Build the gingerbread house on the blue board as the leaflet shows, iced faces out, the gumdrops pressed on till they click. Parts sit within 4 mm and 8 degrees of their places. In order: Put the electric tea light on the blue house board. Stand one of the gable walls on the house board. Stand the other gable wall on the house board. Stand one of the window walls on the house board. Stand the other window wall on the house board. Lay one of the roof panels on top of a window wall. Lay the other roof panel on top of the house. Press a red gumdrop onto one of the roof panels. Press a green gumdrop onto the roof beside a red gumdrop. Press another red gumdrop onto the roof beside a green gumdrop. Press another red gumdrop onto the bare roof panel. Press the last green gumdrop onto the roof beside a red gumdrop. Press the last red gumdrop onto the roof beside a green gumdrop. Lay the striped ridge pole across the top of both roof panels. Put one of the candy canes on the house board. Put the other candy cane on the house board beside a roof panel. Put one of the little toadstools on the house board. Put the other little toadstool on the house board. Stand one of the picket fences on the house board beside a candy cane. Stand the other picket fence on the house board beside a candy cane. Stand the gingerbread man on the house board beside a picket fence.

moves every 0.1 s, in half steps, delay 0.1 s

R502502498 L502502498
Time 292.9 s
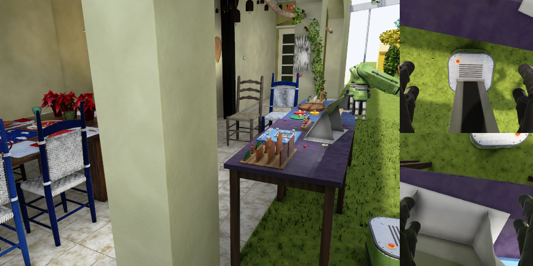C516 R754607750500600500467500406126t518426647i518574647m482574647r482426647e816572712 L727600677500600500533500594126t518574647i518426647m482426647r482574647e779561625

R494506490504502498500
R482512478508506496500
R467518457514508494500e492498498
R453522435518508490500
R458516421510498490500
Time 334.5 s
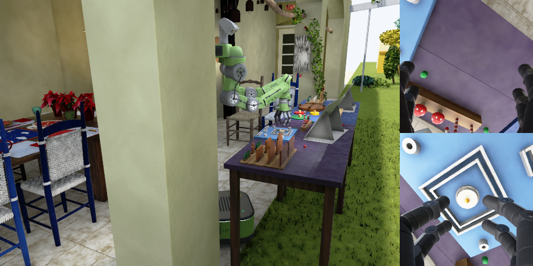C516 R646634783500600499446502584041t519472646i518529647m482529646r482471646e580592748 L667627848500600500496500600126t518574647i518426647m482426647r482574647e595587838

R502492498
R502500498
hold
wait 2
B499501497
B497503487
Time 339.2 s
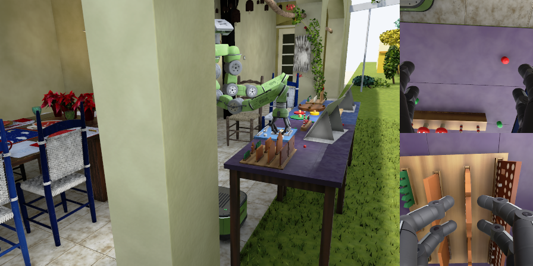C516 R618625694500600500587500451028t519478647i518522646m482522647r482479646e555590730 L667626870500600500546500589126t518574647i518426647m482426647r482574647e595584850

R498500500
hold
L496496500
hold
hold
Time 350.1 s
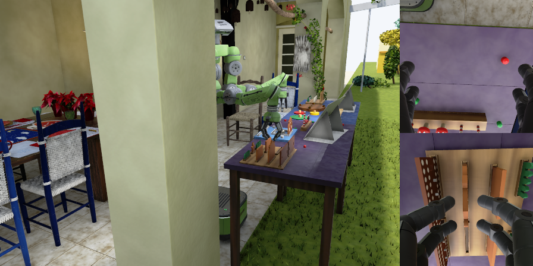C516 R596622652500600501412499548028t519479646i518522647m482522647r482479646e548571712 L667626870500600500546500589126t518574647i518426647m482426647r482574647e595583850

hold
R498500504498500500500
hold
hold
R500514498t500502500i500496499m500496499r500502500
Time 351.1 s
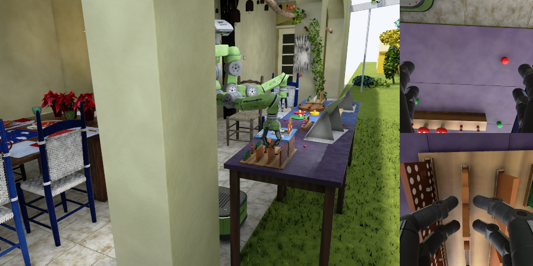C516 R596633652500600501412500548017t519483646i518516647m482515647r482484646e548577711 L667626870500600500546500589126t518574647i518426647m482426647r482574647e595583850

Rt500504501i500495500m500495500r500505500
Rt500504500i500495500m500495500r500505500
R498498500t500504500i500495500m500495500r500505500
Rt500505500i500495500m500498500r500501500
Rt500501500i500498499m500498499r500502499
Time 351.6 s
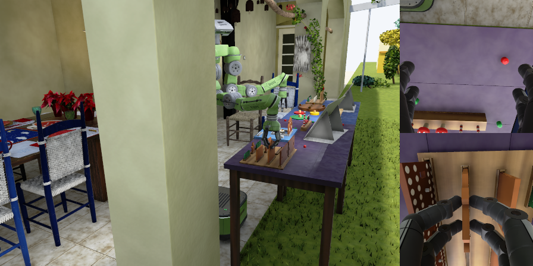C516 R596633652500600500412500548006t519488647i518510647m482510647r482489647e548577712 L667626871500600500546500589126t518574647i518426647m482426647r482574647e595583850

Rt500506497i500490495m500490495r500511495
Rt500511494i500482491m500481491r500519491
Rt500516492i500477488m500476488r500524488
R498494502t500515493m500477488
R498478502
R500464506t500514493i500479489
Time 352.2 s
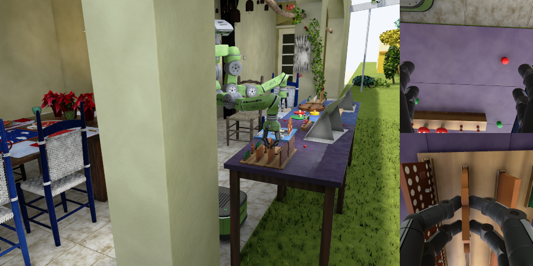C516 R596633652500600500412500548002t519490646i518508646m482508646r482490646e548577712 L667626870500600500546500589126t518574647i518426647m482426647r482574647e595583850

R515460528
R533466559
R546478583
R554488595502500500500
R556494603
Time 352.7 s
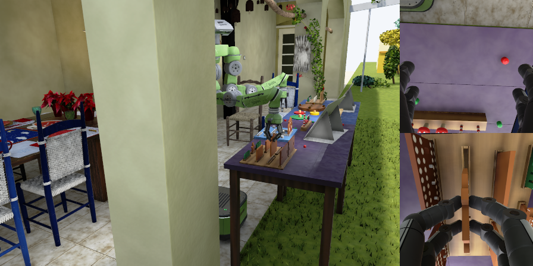C516 R602625662500600500412500548002t519490646i518508646m482508646r482490646e549575717 L667626870500600500546500589126t518574647i518426647m482426647r482574647e595583850

R554494603
R548496605502500498500
R544494605
R540494607
R538494609504498500500
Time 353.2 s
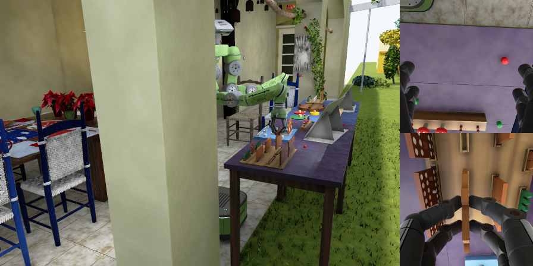C516 R615624689501600500412501548002t519490646i518508646m482508646r482490646e551578729 L667626871500600500546500589126t518574647i518426647m482426647r482574647e595583850

R534494609
R532494611
R528494613502500498500
R526496611
R522494611
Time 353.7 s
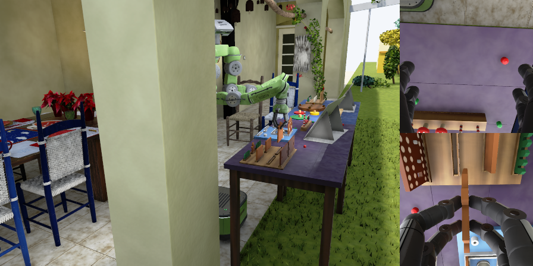C516 R624623717501600501412500547002t519490646i518508646m482508646r482490646e553580740 L667626871500600500546500589126t518574647i518426647m482426647r482574647e595583850

R520494612504500498500
R517494614
R515494614
R511494614502498500500
R507494614
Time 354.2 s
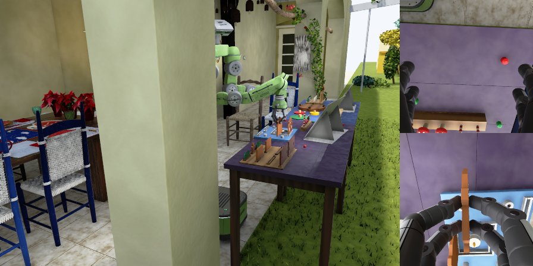C516 R630622747502600502412500547002t519490646i518508646m482508646r482490646e555581750 L667626871500600500546500589126t518574647i518426647m482426647r482574647e595583850

R503494614e507494538
R501494614504500498500e507494540
R500496612
R498502604
R498518576
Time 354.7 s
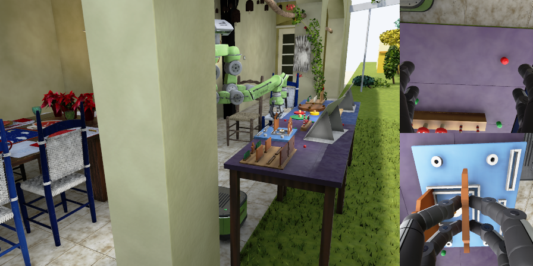C516 R631621774502600503411500546002t519490646i518508646m482508646r482490646e557580761 L667626871500600500546500589126t518574647i518426647m482426647r482574647e595583850

R499532542
R498524514
hold
hold
hold
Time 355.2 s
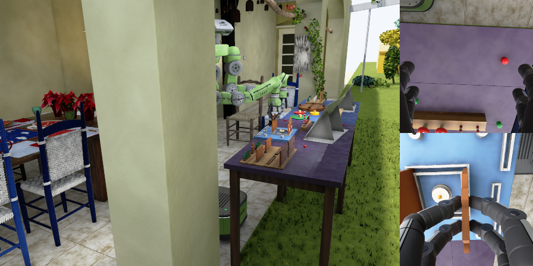C516 R632626788502600504411500546002t519490646i518508646m482508646r482490646e558584765 L667626871500600500546500589126t518574647i518426647m482426647r482574647e595583850

R498500498
R498502498502498498500
R498504498
R498508498
R498508498
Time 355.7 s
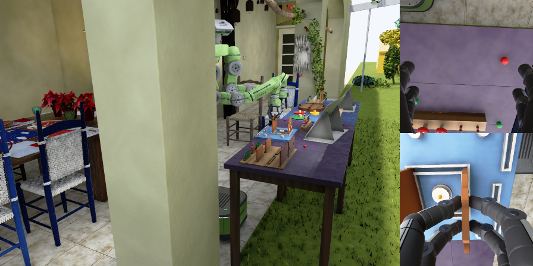C516 R632626788503600505411500546002t519490646i518508646m482508646r482490646e558584765 L667626871500600500546500589126t518574647i518426647m482426647r482574647e595583850

R496508496
R494504494
R496504496
R498504500496500502500
R498508502
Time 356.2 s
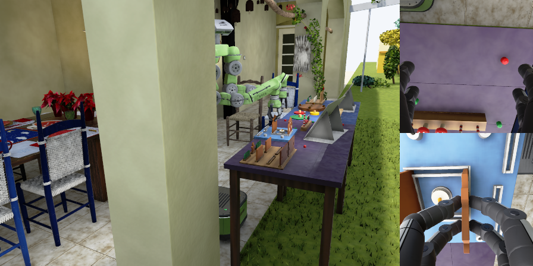C516 R631628787503600505411500546002t519490646i518508646m482508646r482490646e557586764 L667626871500600500546500589126t518574647i518426647m482426647r482574647e595583850

R500508504496500502500
R500510504496500502500
R500508504496500502500
hold
hold
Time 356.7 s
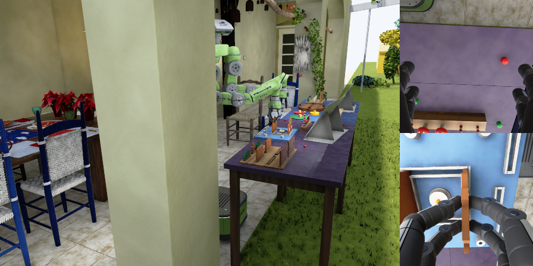C516 R632631788501600502411500546002t519490646i518508646m482508646r482490646e559585766 L667626871500600500546500589126t518574647i518426647m482426647r482574647e595583850

Ri500480489m500479489r500521489
Rt500507497i500490496m500490496r500511496
Rt500499500i500500501m500500501r500500501
Ri500501500m500501500r500499500
R498494498t500498500i500501500m500501500r500499500
R498480498t500498500i500502499m500502499r500498499
R498458498t500497499i500503499m500503499r500497499
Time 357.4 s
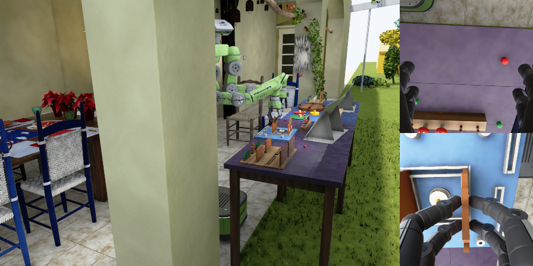C516 R632630788500600501411500546007t519488646i518511647m482511647r482488647e559585766 L667626871500600500546500589126t518574647i518426647m482426647r482574647e595583850

R494434490t500491500i500510499m500510499r500490499
R489420476i500510500m500510500r500491500
R479422450
R472438425
R464470407498500502500
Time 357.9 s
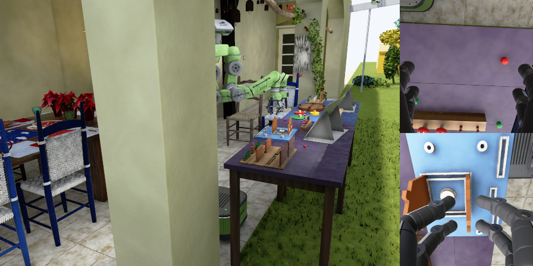C516 R630613781501600501411501546026t519479646i518520646m482521646r482479646e558576764 L667626871500600500546500589126t518574647i518426647m482426647r482574647e595583850

R462500397i500501500m500501500
R460520393498502502500
R462530391
R462534393
R462536395
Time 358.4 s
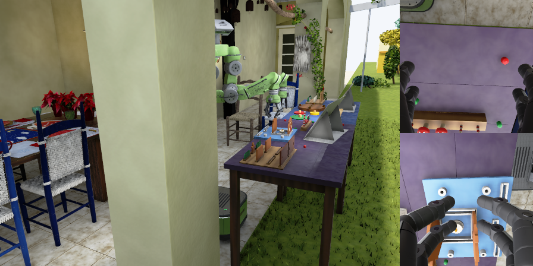C516 R621615755501600501411500546027t519478646i518522646m482522646r482478646e548576754 L667626871500600500546500589126t518574647i518426647m482426647r482574647e595583850

R460536395
R460534395498502502500
R460530395
R460526395
R460520395
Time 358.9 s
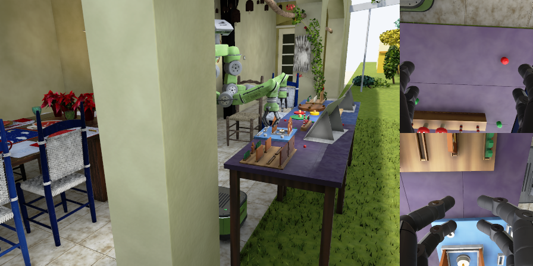C516 R612624728500600501412500547027t519478646i518522646m482522646r482478646e540581747 L667626871500600500546500589126t518574647i518426647m482426647r482574647e595583850

R460516393
R462516395498502500500
R464518403
R475528433
R485538466
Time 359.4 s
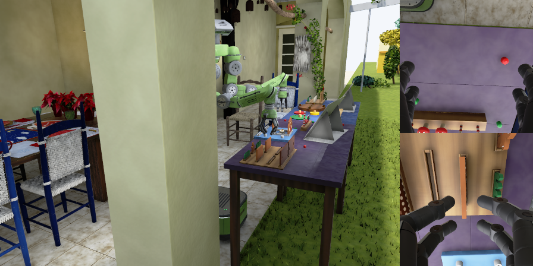C516 R603629702500600501412500548027t519478646i518522646m482522646r482478646e538583740 L667626871500600500546500589126t518574647i518426647m482426647r482574647e595583850

R494528488
hold
hold
hold
R498514500t500502500i500498500m500498500r500502500
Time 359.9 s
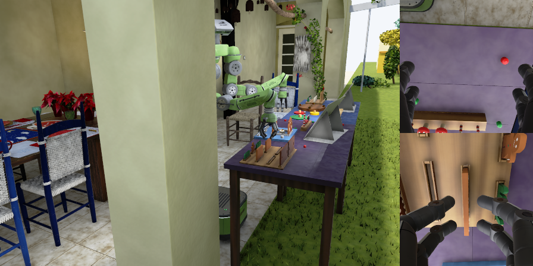C516 R602633699500600500412500548027t519478646i518522646m482522646r482478646e537586739 L667626871500600500546500589126t518574647i518426647m482426647r482574647e595583850

R498530498t500504500i500496500m500496500r500505500
R498536498t500504500m500496500
R498532500t500504500i500496500m500496500r500505500
R498520500t500504500i500496500m500496500r500505500
R498506500t500504500i500496500m500496500r500505500
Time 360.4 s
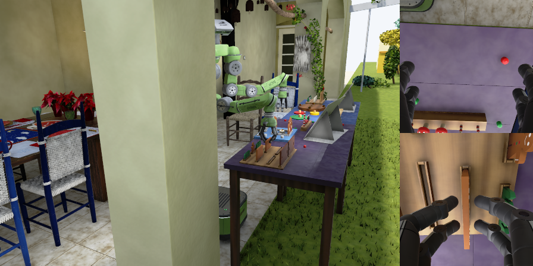C516 R602641699500600500412500548018t519483646i518517646m482517646r482484646e537589739 L667626871500600500546500589126t518574647i518426647m482426647r482574647e595583850

Rt500504500i500496500m500496500r500505500
Rt500504500i500496500m500496500r500505500
Rt500504500i500496500m500496500r500505500e506514496
Rt500504500i500496500m500495500r500505500
Rt500504500i500496500m500495500r500501500
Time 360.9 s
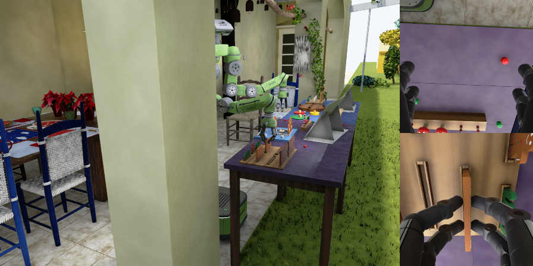C516 R602641699500600500412500548007t519489646i518512646m482512647r482490647e537590739 L667626871500600500546500589126t518574647i518426647m482426647r482574647e595583850

Rt499500500i500499500m500499500r500502499
Rt500505497i500491496m500491496r500510495
Rt500511495i500483492m500483492r500519491
Rt500516492i500478488m500477488r500524487
Rt500515493i500479489r500523488
R498488500t500514493
R498470500500502500500
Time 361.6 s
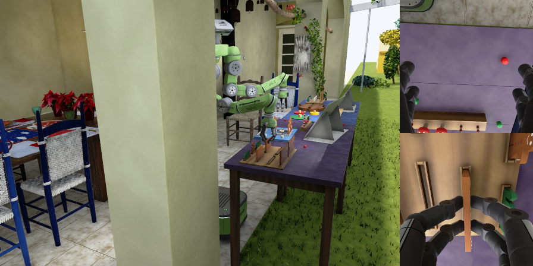C516 R602641699500600500412500548002t518492646i518510646m482510646r482492646e537590739 L667626871500600500546500589126t518574647i518426647m482426647r482574647e595583850

R510452512496508500500
R533442533488520500500
R555440553480534498500
R569442568474544497500
R574448578472546493500
